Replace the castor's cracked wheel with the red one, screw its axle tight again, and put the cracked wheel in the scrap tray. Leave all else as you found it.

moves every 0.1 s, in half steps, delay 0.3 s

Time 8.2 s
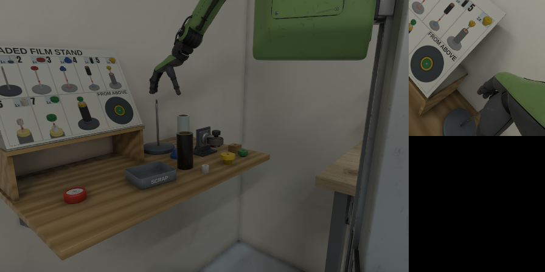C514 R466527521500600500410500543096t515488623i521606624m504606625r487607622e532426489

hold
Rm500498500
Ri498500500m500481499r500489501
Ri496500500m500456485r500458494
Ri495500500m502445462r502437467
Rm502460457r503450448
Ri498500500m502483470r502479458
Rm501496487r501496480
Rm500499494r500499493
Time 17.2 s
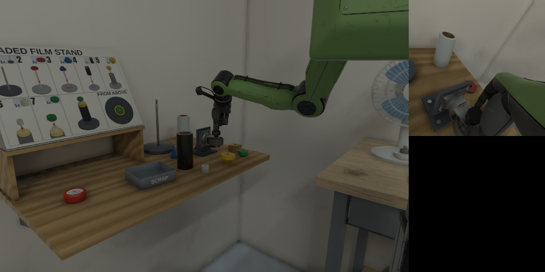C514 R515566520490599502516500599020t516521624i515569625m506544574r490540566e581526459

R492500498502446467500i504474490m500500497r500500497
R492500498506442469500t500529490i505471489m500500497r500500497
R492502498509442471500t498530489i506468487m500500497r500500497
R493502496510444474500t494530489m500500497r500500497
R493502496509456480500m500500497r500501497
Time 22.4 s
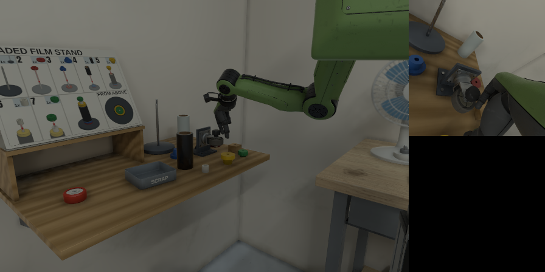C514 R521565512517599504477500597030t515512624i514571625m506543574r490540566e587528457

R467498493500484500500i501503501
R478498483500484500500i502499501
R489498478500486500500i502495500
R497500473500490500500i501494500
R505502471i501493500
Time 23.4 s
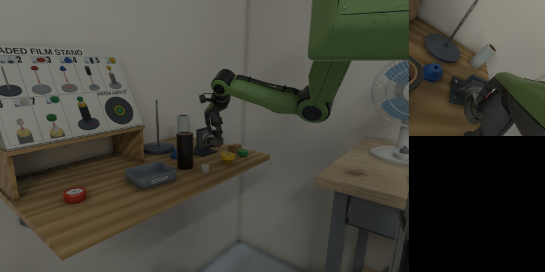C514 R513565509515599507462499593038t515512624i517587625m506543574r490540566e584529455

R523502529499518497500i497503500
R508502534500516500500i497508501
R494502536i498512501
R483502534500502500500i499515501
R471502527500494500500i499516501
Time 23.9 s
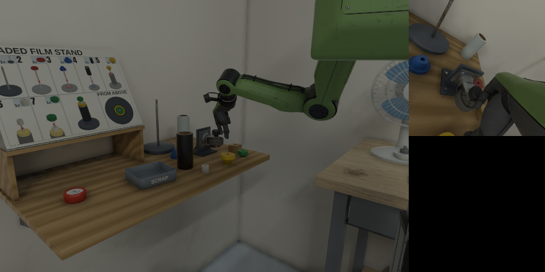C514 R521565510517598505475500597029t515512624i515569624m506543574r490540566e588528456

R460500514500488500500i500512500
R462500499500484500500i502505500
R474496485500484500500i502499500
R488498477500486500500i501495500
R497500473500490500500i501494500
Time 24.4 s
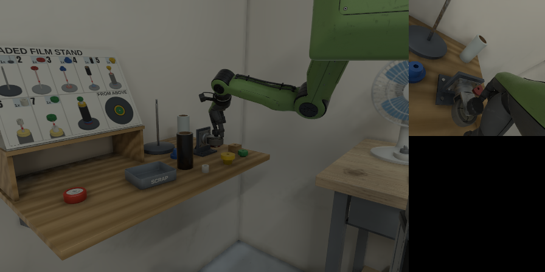C514 R515565516517599505472500596038t515512624i513587625m506543574r490540566e582527458

R504502472500494500500i500494500
R513502473i500493500
R523500476500504500500i500492500
R534500485500510500500i499490500
R539500499498516499500i498490500
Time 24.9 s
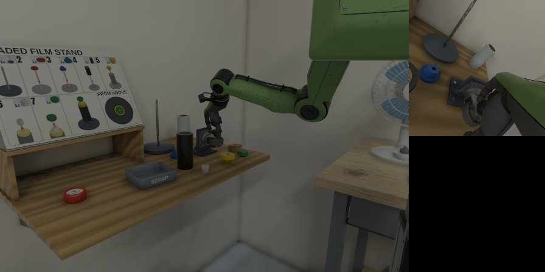C514 R513565510516599507462500593039t515512624i516587625m506543574r490540566e582529456

R537502516498520499500
R526502528500520500500i497502500
R511502534500516500500i497507500
R497502535498510499500i497511501
R485502535498502499500i498514501
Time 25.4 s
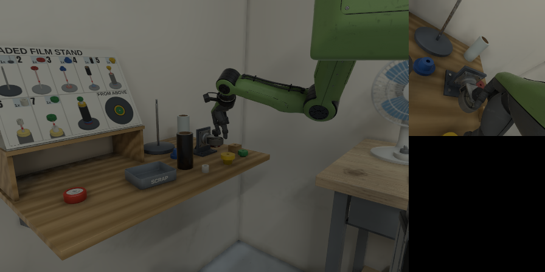C514 R520564509516599505472499596030t515512624i517570625m506543574r490540566e588529456

R473502528500496500500i499516501
R462502518499488502500i500513500
R467500507500488500500i501506500
Ri501500500
R501498498i501496500
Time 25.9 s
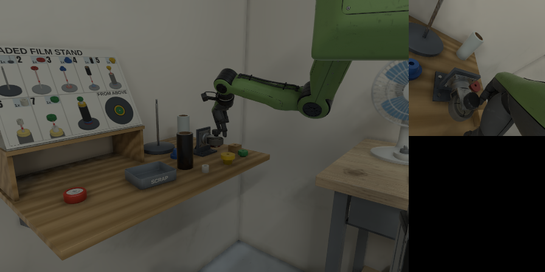C514 R518565516517599504476500597037t515512624i513584625m506543574r490540566e584527458

Ri501495500
R503500502i501495500
Ri501495500
R499500497i500495500
R492500489500494500500i500495500
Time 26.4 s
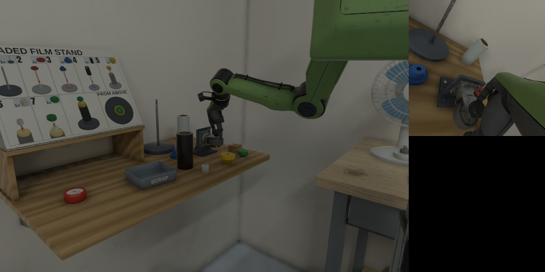C514 R515565516516599505471500596038t515512624i515585625m506543574r490540566e581527458

R485500482500488500500i500494500
R485500473500486500500
R492500466500490500500i501491500
R506500464i501490500
R520500468
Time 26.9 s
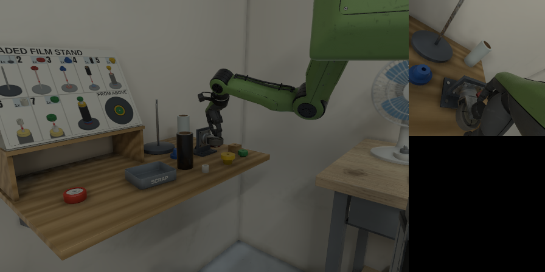C514 R513565515516599506466500594038t515512624i514585625m506543574r490540566e581528457

R530500480500506500500i499490499
R536502493498512499500i498491499
R533502507498518499500i498498499
R526502519498518499500i498503500
R517502528498516499500i498507501
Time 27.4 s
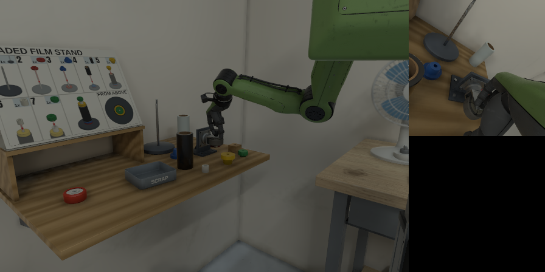C514 R516565508515599507465499594032t515512624i517574625m506543574r490540566e585529455

R506502535500514500500i498511501
R491502536i498515501
R477502533500498500500i499517501
R468502521500490500500i500515501
R464500507500486500500i501509500
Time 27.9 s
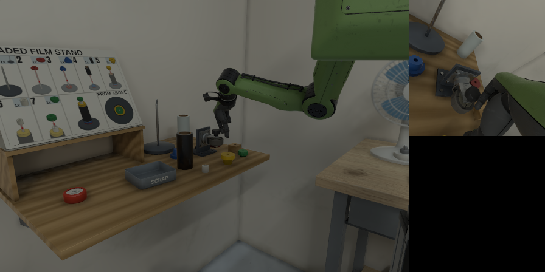C514 R521564512517599504478499598030t515512624i515570624m506543574r490540566e587528457

R468498491500486500500i501501500
R478498481500486500500i501496500
R489500475500486500500i501494500
R498500471500490500500i501494500
R508500470i500493500
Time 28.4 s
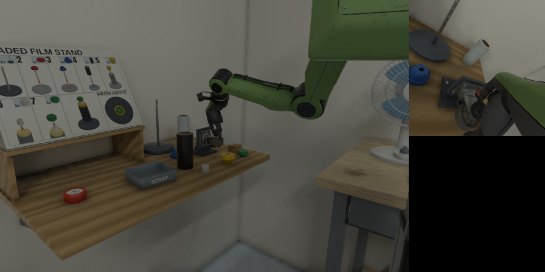C514 R513565515516599505469500595039t515512624i514587625m506543574r490540566e581528458

R518500471i500492500
R528500479500506500500i499490500
R537502491498514499500i498489500
R537502507498518499500i498493500
R531502522500520500500i497500500
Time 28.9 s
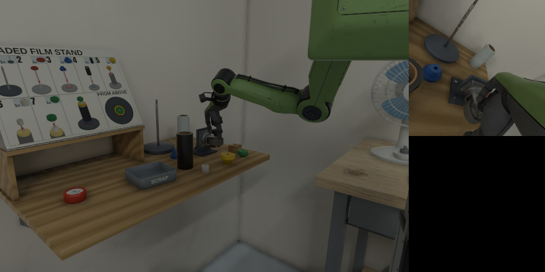C514 R514564508515599507463499593038t515512624i518586625m506543574r490540566e584529455

R519502531500518500500i497505500
R506504535498514499500i497510501
R489502535498506499500i498512501
R478502531500498500500i499513500
R469502519500490500500i500509500
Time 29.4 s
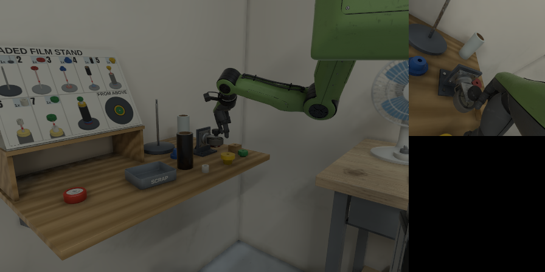C514 R521564511516599505476499597030t515512624i514570625m506543574r490540566e588528457

R468500505500486500500i501504500
R473498492500486500500i502501500
R480498482500486500500i502498500
R489498475500488500500
R498500471500490500500i501496500
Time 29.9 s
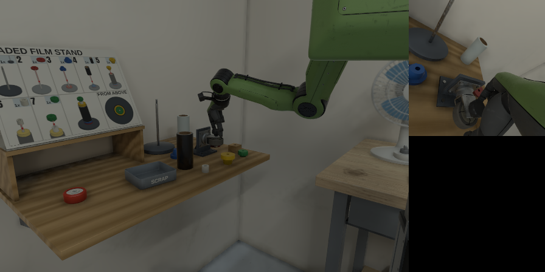C514 R515565516516599505471500596038t515512624i514586625m506543574r490540566e582527458

R509500471i500495500
R519500474500500500500
R528500483500508500500i499495500
R533500491500512500500i498497500
R527502488i497501500
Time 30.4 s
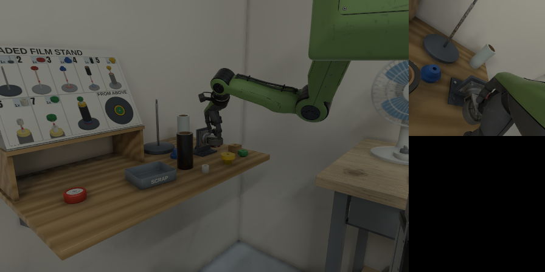C514 R513564509516599507463499593037t515512624i517584625m506543574r490540566e583529455

R521502482i498503500
R522502498498510499500i499503500
R525500521500522500500i500502500
R518498542500526500500i501501500
R505500553500520500500
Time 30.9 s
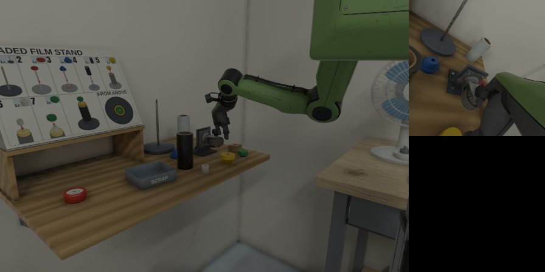C514 R520565505516599506468500595035t515512624i514580625m506543574r490540566e589529454

R486500554
R471498548500498500500
R462498531501486498500
R460498519501480498500
R473498508
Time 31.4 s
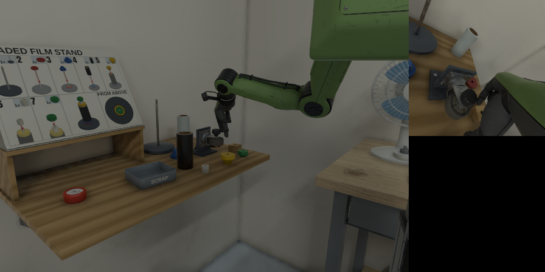C514 R521565517516599503483500599035t515512624i515581625m506543574r490540566e585527459

hold
R500500500
R503500499502500501500
hold
hold
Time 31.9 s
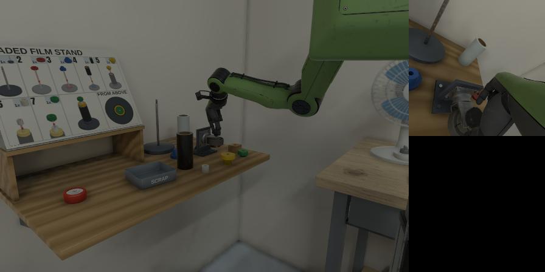C514 R514564520517598504473500596035t515512624i515581625m506543574r490540566e578526460

R497502501t500505500i500496500
Ri500495500
Rt500505500i500495500
R500500500500502500500t500504500i500495500
Rt500504500i500495500
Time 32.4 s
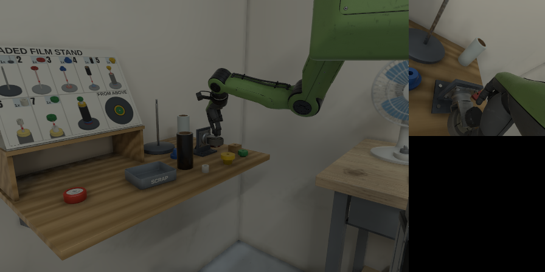C514 R514565520516599505473500596032t515514624i515579625m506543574r490540566e578526460

R500500500500500500500i500495500
Rt500504500i500495500
Rt500504500i500495500
Rt500504500i500495500
Rt500499500i500495500
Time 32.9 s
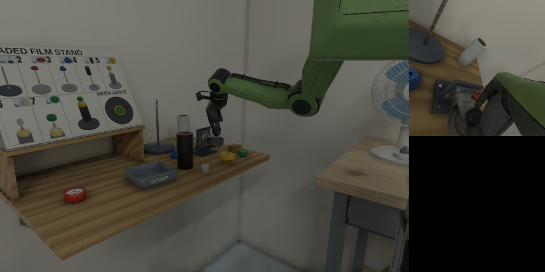C514 R514565521516599504474500597022t515520624i515571625m506543574r490540566e578526460

Rt500504499i500495499
Rt501513497i502488496m500500498r500500497
Rt502522495i503482494m500500497
Rt502522494i503481494m500500497r500500497
Rt502522494i502481494m500500497r500500497
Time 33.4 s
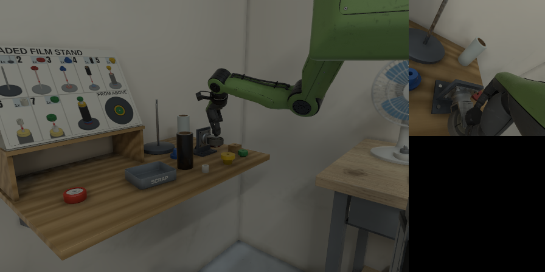C514 R514565521516599505474500597018t515522624i515567626m506543574r490540566e578526460

R498496499501496498500m500500497
R498494499502494497500m500500497r500500497
R498486499500496496500m500500497r500501497
R500476500500498496500
R500462500501506498500m500500497r500501497
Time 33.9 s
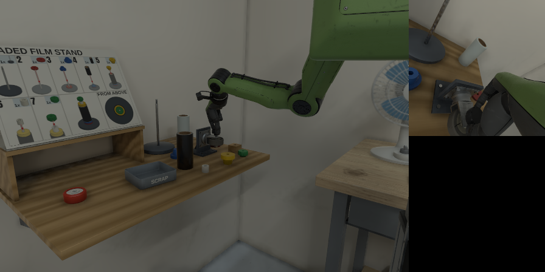C514 R514564521517598505472500596016t515524624i515566625m507544569r490540561e578526460

R502454501499514502500
R506454506500522504500
R515462511498526503500m500501498r500501499
R527482522499530502500
R541504532499534502500
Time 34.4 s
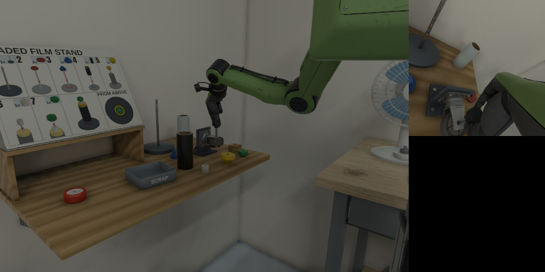C514 R514556521518598504477500597016t515524624i515566625m507544565r490542557e577524462

R553524541500536500500
R558532544501536498500
R554534542501532498500
R548534536501528498500
R540534527501518498500
